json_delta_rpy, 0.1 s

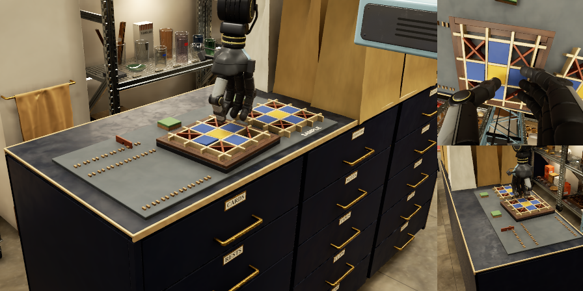R 593 29 92, 0 7 -100, 10 -99 -7, 36, tips 0 -31 176, 30 28 178, 0 29 178, -30 28 178. Base. Camera -177 997 574, 58 -70 -42, -76 -64 2

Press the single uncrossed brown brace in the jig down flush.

{"arm": {"position": {"x": -4.0, "y": -0.4, "z": -0.3}, "rotation": {"roll": 0.0, "pitch": -0.1, "yaw": -5.8}}}
